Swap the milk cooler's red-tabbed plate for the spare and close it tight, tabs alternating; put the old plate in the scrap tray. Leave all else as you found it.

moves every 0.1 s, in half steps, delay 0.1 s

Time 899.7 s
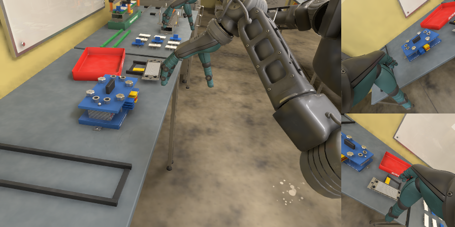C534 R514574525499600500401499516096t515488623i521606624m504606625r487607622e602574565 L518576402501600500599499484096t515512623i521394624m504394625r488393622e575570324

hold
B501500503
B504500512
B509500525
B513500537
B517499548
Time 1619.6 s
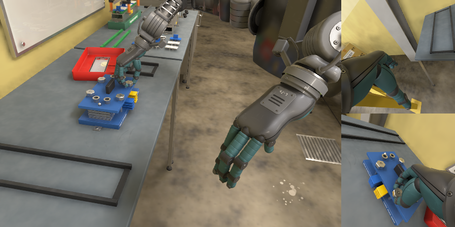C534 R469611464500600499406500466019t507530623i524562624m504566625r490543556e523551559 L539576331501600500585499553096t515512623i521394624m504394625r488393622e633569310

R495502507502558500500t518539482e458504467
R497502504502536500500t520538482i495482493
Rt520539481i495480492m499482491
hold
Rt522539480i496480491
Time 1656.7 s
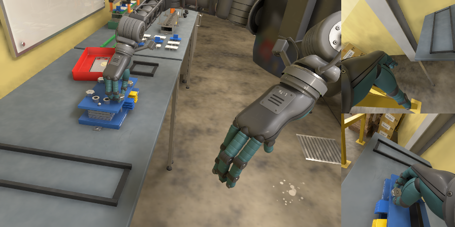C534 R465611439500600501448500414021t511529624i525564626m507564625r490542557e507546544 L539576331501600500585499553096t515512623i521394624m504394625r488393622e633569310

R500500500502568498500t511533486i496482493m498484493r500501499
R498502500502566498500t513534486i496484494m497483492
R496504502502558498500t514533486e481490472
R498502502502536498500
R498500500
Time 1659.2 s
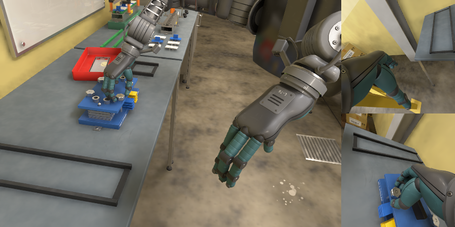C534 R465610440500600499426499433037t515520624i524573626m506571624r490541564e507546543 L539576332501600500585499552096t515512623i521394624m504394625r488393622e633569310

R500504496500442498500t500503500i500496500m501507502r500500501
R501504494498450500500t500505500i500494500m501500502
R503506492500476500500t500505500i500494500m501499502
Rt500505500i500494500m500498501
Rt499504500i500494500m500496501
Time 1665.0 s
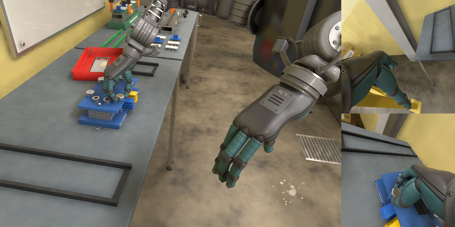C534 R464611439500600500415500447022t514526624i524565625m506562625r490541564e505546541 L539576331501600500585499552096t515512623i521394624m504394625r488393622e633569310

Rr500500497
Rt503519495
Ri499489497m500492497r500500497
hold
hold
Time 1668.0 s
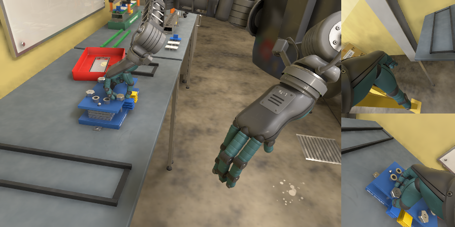C534 R464611439500600500400500499033t512521623i523572625m506567624r490542558e498545530 L539576331501600500585499553096t515512623i521394624m504394625r488393622e633570310

Ri501508500m501504501r500499506
R500500502500494500500t501504501i501499501m500497501r500498506
R500502500500464500500i501496500r500499504
R500502500498430500500t500506500i500495500m500495500e531504555
R504502498498412498500t500506500i501495500m500495500
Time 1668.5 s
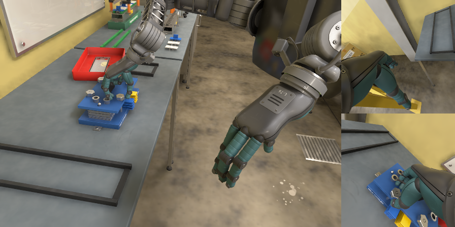C534 R464611440500600501402500482038t515521625i523575625m506573625r490540566e500546532 L539576331500600500585500552096t515512623i521394624m504394625r488393622e633570310

R503500494498414498500t500505500i501496500m500495500
R499500494498446500500t500505500i501496500m500495500
R500500498498480500500t500505499i500495500m500496500
R500500498498496500500t500500499i500496500m501499500
Ri500496500m500501500
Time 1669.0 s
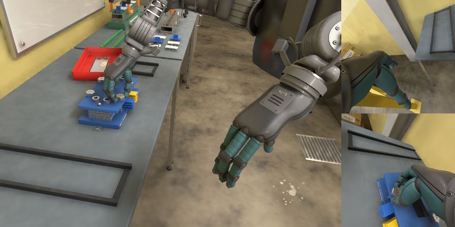C534 R465611439500600500421500439024t515527625i524568625m506565625r490540566e506547542 L539576331501600500585499553096t515512623i521394624m504394625r487393622e633570310

Rt500502500i499500500m500501500
R500500498500502500500t501512497i499497499m500497499r500500499
R500500498500514500500t502524493i499491497m500491497r500500497
R500500498500530500500t504534486i498484495m500485494
R500500498502548500500t504534486i498484495m499485493r500500497
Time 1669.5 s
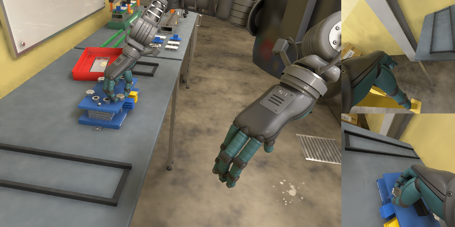C534 R465611439500600500417500444022t515528624i524566625m506564625r490540564e506547542 L539576331501600500585499553096t515512623i521394624m504394625r488393622e633570310

R500500496502560500500t505534486m499485493r500500497e473488457
R498500496502566500500
R498500498502568500500r500500497
R498500498502564502500t508534485r500500497
R496500500502558502500t512534486m500484493e476492449
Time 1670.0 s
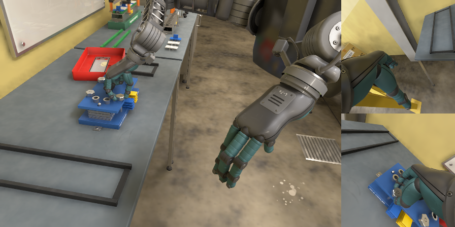C534 R465611439501600500400501496019t509529624i524564625m505563624r490540560e499545532 L539576331501600500585499553096t515512623i521394624m504394625r488393622e633570310

R498500498500536500500m500486494r500501497
R498500496500514500500
Rt516533486
Rr500501499
R498500496500498500500t517532487m500488495
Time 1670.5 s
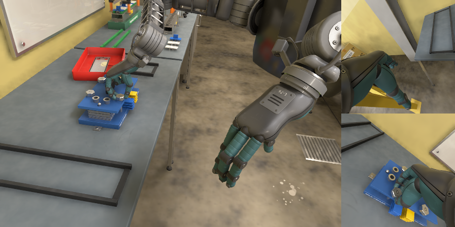C534 R465611439500600500401500516018t507530623i524564624m505562624r490541557e496544525 L539576332501600500585499552096t515512623i521394624m504394625r488393622e633570310

R498500496500486500500t517529488i497488496m501489495r500502499
R498500498500472500500t517528490i497489497m501490496
R498500498498464500500t517527490i498490497m500491496
R498500496498466500500t512520494i499492498m500494498
R498500496500478500500t502507498i500496499m500498499
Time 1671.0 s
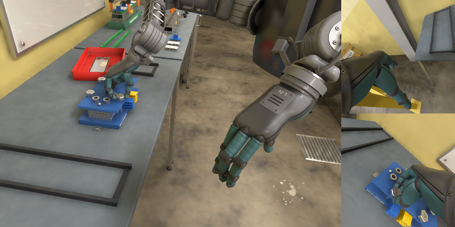C534 R465611440500600500400500496019t513529624i523566625m506561624r490543555e498545530 L539576332501600500585499552096t515512623i521394624m504394625r488393622e633570310

Rt496500499i500500499m500502500
Rt495498499i500502499m500504500
Rt497496499i500504500m500506500
Rt502492500i500509501m500510501r500498504
Rt504493501i500505501m500510501r500499505
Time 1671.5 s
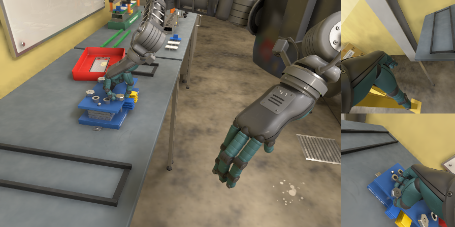C534 R464611439500600500401500489027t510525623i524569624m506566624r490543556e499545532 L539576331501600500585499553096t515512623i521394624m504394625r488393622e633570310

R500500500t504497501m500506501r500499505
R500500500500494498500r500499506
R500502500498460498500t502502500
R500502500498424498500r500499504
R502500498498410500500r500499502
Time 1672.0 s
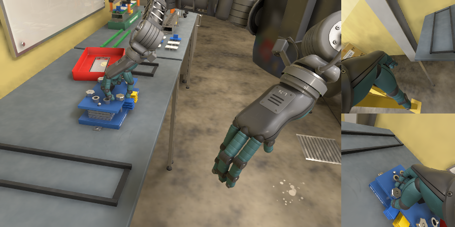C534 R464611440501600500404501471036t514520624i523571625m506573625r490541564e501546535 L539576331500600500585499552096t515512623i521394624m504394625r488393622e633570310

R502500496498412500500i501503500m501500500
R502500496498418500500
R505500491496422500500i500501500m503503501e509496511 Le500500498
R507506491498430498500t500504500i500496500m502499501
R502506496500456498500m501499502
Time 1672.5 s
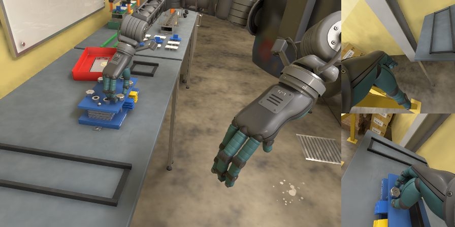C534 R464610439499600500450499413035t515521624i524574625m506568623r490540566e507547544 L539576331501600500585499552096t515512623i521394624m504394625r488393622e633569310

R500504498500482498500t500504500i500496500
R498500500t500504500i500496500m500496500
Rt500504500i500496500m500495500
Rt500499500i500496500m500495500
Ri500496500m499500500
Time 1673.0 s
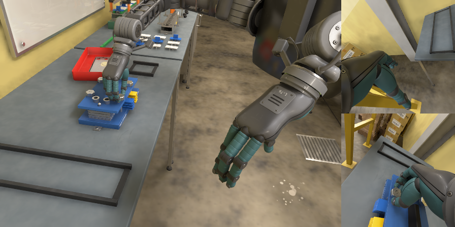C534 R464611439500600500462500407025t515526624i524567625m507565625r490540566e507547544 L539576331501600500585499553096t515512623i521394624m504394625r488393622e633569309

Rt500501500i500501500m499499500
Rt501510498i499497499m499495498r500500499
Rt501517496i499494498m500492497r500500497
Rt501517496i499493498m500491497
Ri499493498r500500497
Rr500500497
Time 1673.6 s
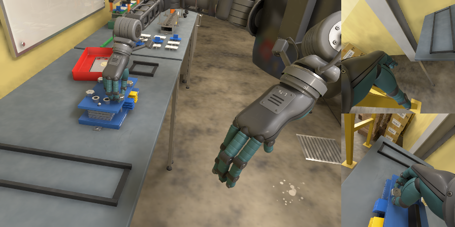C534 R464611439500600500462500407022t515527624i524566625m506563625r490540563e507547544 L539576331501600500585499552096t515512623i521394624m504394625r488393622e633569309

Ri499492498
Rt502516496r500500497
hold
R502500500t502517495i498492498m500491496r500501497
R502500500500508500500t502525491i498488496m499488494
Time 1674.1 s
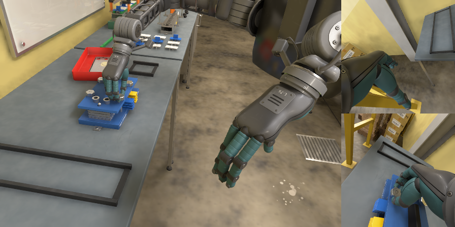C534 R464611439500600500462500407022t515527624i524565625m506563625r490540559e507547544 L539576331501600500585499552096t515512623i521394624m504394625r488393622e633569309

R504500502502522500500t503527490i498486496m499486494
R504498502502540500500t504531488i498485495m499485493r500501499
R502500502502556500500t506532487i497483494m499483492
R502500502502564500500t509532487m499483492r500501499
R502502500502568498500r500501499
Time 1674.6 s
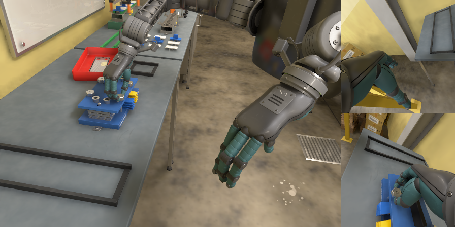C534 R465611439500600500435500424019t509530623i525564625m505563625r490542557e507547544 L539576331501600500585499553096t515512623i521394624m504394625r488393622e633569309

R502502500502568498500t513531487e478490470
R502500500502564498500t516531487m500482491 Le496508502
R505500495500546500500t516529488i496482493m500487493
R507500491500522500500t516527489i496481493m499490495
Rt516523490i497480492m499496498
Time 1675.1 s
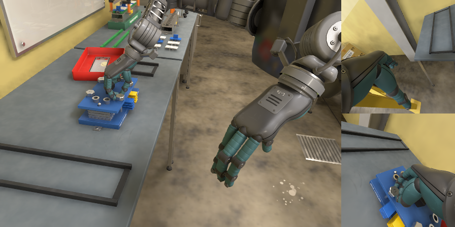C534 R464611441499600500406500466005t508538621i523565625m506551620r490543556e503546539 L538577332501600500585499552096t515512623i521394624m504394625r488393622e633571310

Ri497479492m500500501
hold
Rt509512496i499489497
Rt499500500i501500500m500499499
Rt500498500i501502500m500502499
R508498485t501496500i500504500m500504500
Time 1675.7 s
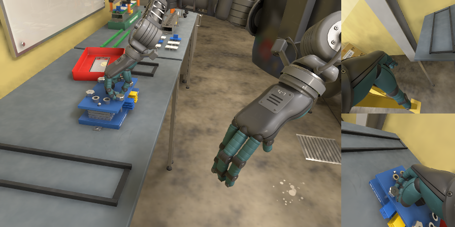C534 R464611441499600500406500467007t507537621i523565625m506551621r490543556e503546538 L539576332500600500585499552096t515512623i521394624m504394625r488393622e633570310

Rt504488501i500511500m500515502r500499502
Rt507482502i500514500m500523504r500499505
Rt508482502i500508500m500526504r500499506
Rt505491502i501503501m501516503r500499506
Rt502499501m501503501r500499505
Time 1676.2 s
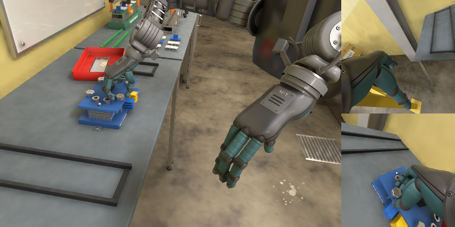C534 R465611439500600500406500466039t513519623i522574625m506574624r490542560e503546537 L539576331501600500585499553096t515512623i521394624m504394625r488393622e633570310

Rm501496501r500499504
R500496498i501503500
R500490498i502504500
R498484500
R498480502i501503500
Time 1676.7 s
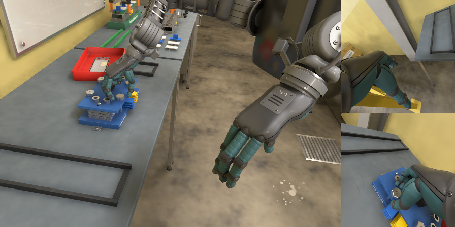C534 R465610439500600500406500466042t515518624i524576626m507576625r490540566e503546537 L539576331501600500585499553096t515512623i521394624m504394625r488393622e633571310

R498482502500480500500t500503500i499498500m500498500e510494513
R500492502500444498500t501510499i498493499m500495499r500500498e522500530
R500498502498422498500t500502500i499495500m500498500r500500501e526506535
R498500502498420500500t501506499i500496499m500496499r500500499
R498498498498422502500t500497500i500501500m500501500r500500501
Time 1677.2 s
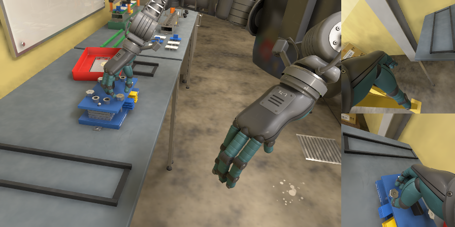C534 R465607440501600501422501437033t515524624i523572625m507572625r490540565e506546543 L539576331501600500585499552096t515512623i521394624m504394625r488393622e633570310

R498498498498424500500i500501500
R498498500498426500500
R500506500498446500500
R502518500498474500500
R502522500
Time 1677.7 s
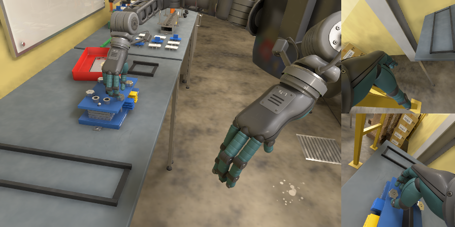C534 R464607440500600500475500403036t515522624i524573625m507573625r490540566e507547544 L539576331501600500585499553096t515512623i521394624m504394625r488393622e633570310

R500520502
R500512500
hold
hold
Rm500499500
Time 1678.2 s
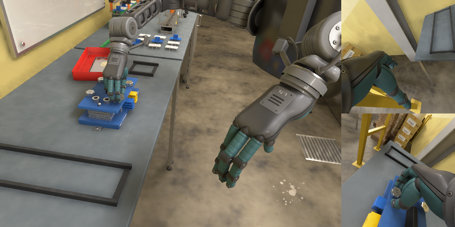C534 R465611439500600500478500402036t515522624i524573625m507573625r490540566e507548543 L539576331501600500585499552096t515512623i521394624m504394625r488393622e633570310

Rt500504500i500496500m500496500
hold
Ri500496500m500496500
Rt500503500i500496500m500496500
Ri500496500m500496500
Rt500502500i500496500m500495500
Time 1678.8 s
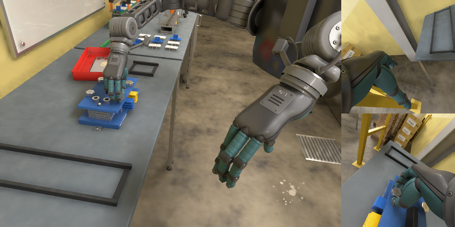C534 R465611439500600500478500402027t515526624i524568625m507568625r490540566e507548543 L539576331501600500585499553096t515512623i521394624m504394625r488393622e633570310

Rt500503500i500501500m500501500
Rt500504499i500498499m500498499
Rt501512497i499493498m499494497r500500497
Rt501519494i498488497m499489496
Rt501519494m499489496r500500497
Rt501520494i499488497r500500497
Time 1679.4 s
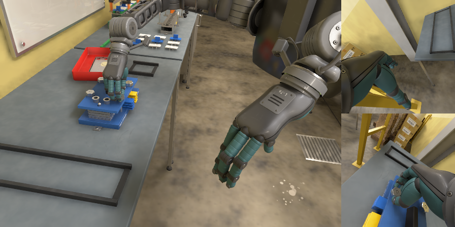C534 R465611439500600500478500402022t515529623i523566625m506565625r490540563e507548543 L539576331501600500585499553096t515512623i521394624m504394625r488393622e633570310

Rr500500497
hold
Rr500500497
R500500500502510500500t503533486i497482493m500484493
R500500500502524500500t505542478i496476491m500479490r500501498
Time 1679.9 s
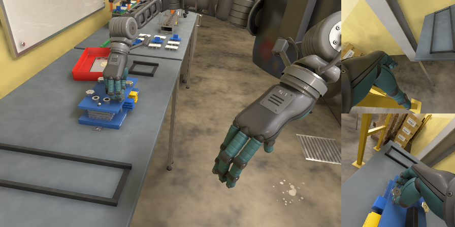C534 R465611439500600500477500403021t515529624i525566625m506565624r490540559e507548543 L539576331501600500585499553096t515512623i521394624m504394625r488393622e633570310

R500500500500542500500t506543477i496476490r500501498e507490507
R502500500500556500500t506541480i496477492
R502500498502562500500t507540480i495478492r500501498
R502502498502566500500t509542477i494478491m496477489
R502502498500564500500t511545476i494478491m495477489r499501499
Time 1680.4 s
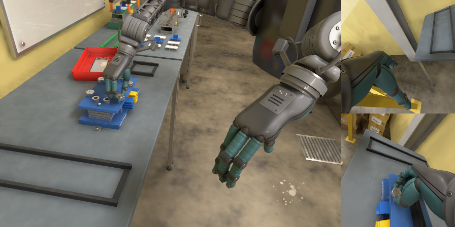C534 R465611439500600501437501422020t511529624i526563625m510565625r490542556e507547544 L539576331501600500585499553096t515512623i521394624m504394625r488393622e633570310

R500502500500562500500t513545475m494476488
R500502500502546500500t515545475r500501500
Ri495476490m504481491
R502500496500504498500
hold
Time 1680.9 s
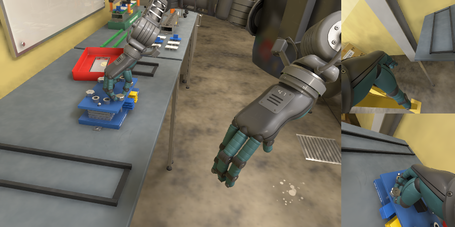C534 R464611440499600500413500451018t511530623i522565625m509561624r490543556e505546540 L538576332500600500585499552096t515512623i521394624m504394625r488393622e633570310

hold
R509500489498488500500t513538481i500479492m496486493
R507500491498474498500t513533484i500482493m496488494
R507500491498464498500t513530487i500483494m496490495
R507500489498460498500t512525490i498484495m499495498
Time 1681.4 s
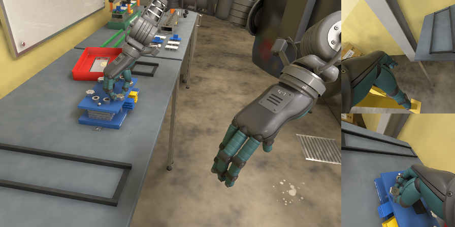C534 R464611441500600500418500442015t513532623i523566626m507557623r490543556e506547542 L538576332500600500585499552096t515512623i521394624m504394625r488393622e633570310

R507500489498468498500t505512497i499491498m500499500
Rt498500500i500499500m501503501
Rt497498500i500501500m501505501
Rt498496500i500503500m501507501
Rt501490500i500509499m501513501r500499503
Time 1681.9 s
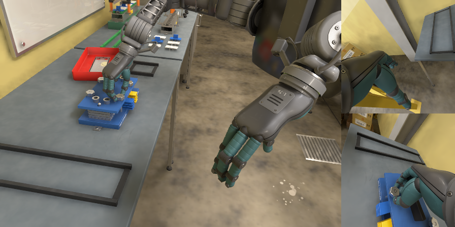C534 R463611440500600500429500429020t512529623i523568626m506560623r490543556e507547544 L539576331500600500585499553096t515512623i521394624m504394625r488393622e633570310

Rt503490500m501514501r500499505
R503500496500498500500t503493501i500503500m500514502r500499505
Rt502498501i500498500m500515503r500499505
R501500492500480500500t501501501m500515503r500499505
R499500494500452498500m500515503r500499504e502494502
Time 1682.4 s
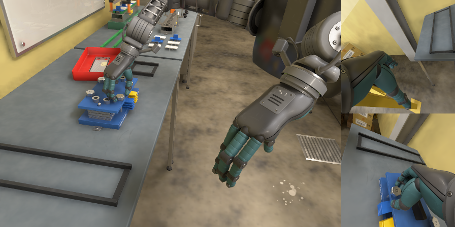C534 R465611440500600501430500428036t515519624i523574625m506567623r490542562e507547544 L539576332501600500585499552096t515512623i521394624m504394625r488393622e633570310

R499502494498432498500t500503500i501499500m501513504r500499503
R499504494498444498500t500506500i501496500m501501502
R499504494498472498500t500506500i500495500m501498501
Rt500505500i500495500m500494500
Rt500505500i500495500m500494500
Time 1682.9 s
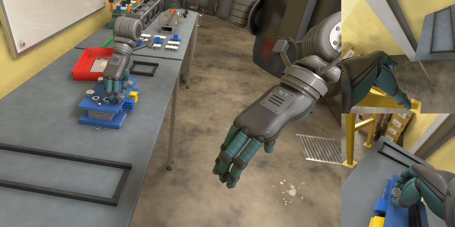C534 R465611439500600500463500407030t515525625i524569625m507572626r490540566e507547544 L539576331501600500585499553096t515512623i521394624m504394625r488393622e633570310

R500500500500500500500t500500499i500495500m500495500
Rt500499500i499500500m500494500
Rm500494500
Ri500501500m500494500
Rt501506499i500496499m499497498
Rt501513497i500492498m499494497r500500497
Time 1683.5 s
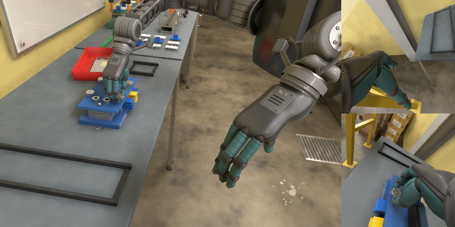C534 R464611439500600500463500407025t515525625i524567626m507564626r490540566e507547544 L539576331501600500585499553096t515512623i521394624m504394625r488393622e633570310

Rt502520494i499489497m499491495
Rt502521493i499489497m500489495r500500497
Rt502518495m500490496r500500497
Rt501514496i499491498m500492497r500500497
hold
Ri498491498r500501497
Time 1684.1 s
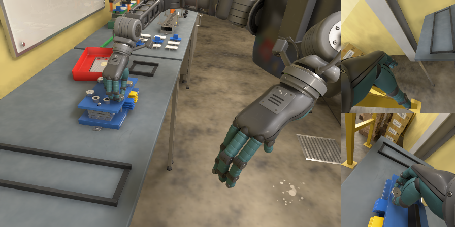C534 R464611439500600500463500407022t515528624i524565625m506564625r490540561e507547544 L539576331501600500585499552096t515512623i521394624m504394625r488393622e633570310

hold
R502500502502510500500t503525492i498486496m499487495r500501498
R502498504502524500500t504533487i497482494m499484493r500501498
R504498503500542500500t505535485i497480493m499482492
R504500502500556500500t507538482i496477491m499481491r500501498
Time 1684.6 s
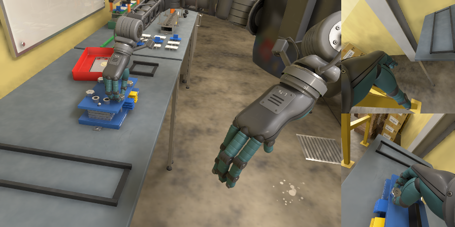C534 R464611439500600500456500410020t514529624i524565626m506563625r490542558e507547544 L539576331501600500585499553096t515512623i521394624m504394625r488393622e633570310

R504500500502564500500t508542478i496474489m499478489
R502500500502566500500t509543476i496473488m500478488e485488478
R502500498502566500500i497472488m503480490
R500500498502562500500m503482491
R503500496500544500500t507543476
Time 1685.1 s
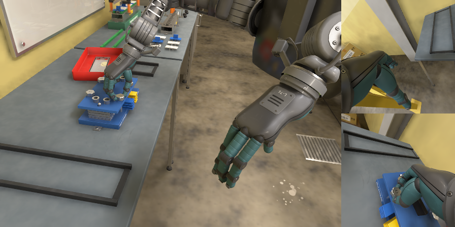C534 R464611440500600500415500447018t514530624i522566626m505560624r490543556e505546541 L539576331501600500585499553096t515512623i521394624m504394625r488393622e632571310

R505498489498520500500t513538479i486474488m502492496
R501496490t518537479i484467484m503490496r500501500
Ri484465483
Rt518533483i490465484m501486492
Rt509516494i496485495m500494496
